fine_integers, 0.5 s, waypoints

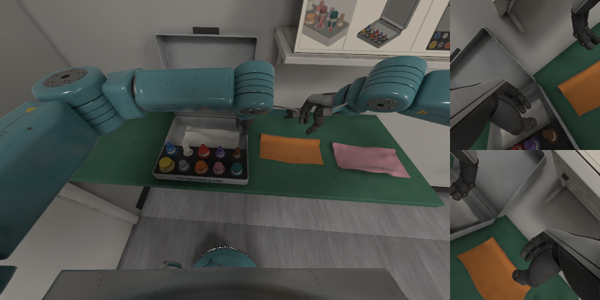R 515 -257 153, 0 0 -100, 100 5 0, 30, tips 15 25 124, 21 69 125, 4 69 125. L 503 -57 152, 0 0 -100, -100 -5 0, 20, tips 15 -29 124, 21 -64 125, 4 -64 125. Base. Camera 176 0 489, 59 0 -81, 0 -100 0
51472,-25722,15271,21569,22785,22,2958,1511,2451,12437,2088,6910,12550,419,6908,12522,50314,-5679,15194,22775,-21582,11,2022,1532,-2902,12431,2106,-6420,12507,418,-6427,12520,0,0,0

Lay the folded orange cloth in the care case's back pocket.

51449,-25717,15278,21570,22789,10,2957,1507,2462,12437,2090,6947,12490,422,6914,12518,50295,-5679,15216,22774,-21586,35,2065,1545,-2839,12425,2108,-6414,12509,420,-6432,12517,704,-1841,-1480
